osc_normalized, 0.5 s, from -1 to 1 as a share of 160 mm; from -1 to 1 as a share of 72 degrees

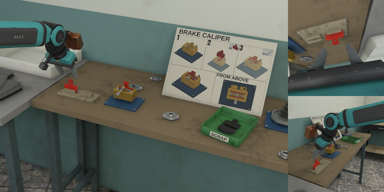R 582 -200 98, 44 -14 -88, 31 95 0, 53. Camera -722 -552 699, 89 2 -46, 5 -100 5

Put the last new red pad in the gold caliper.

[0.052, -0.014, -0.184, -0.001, -0.002, 0.000, 0.44]
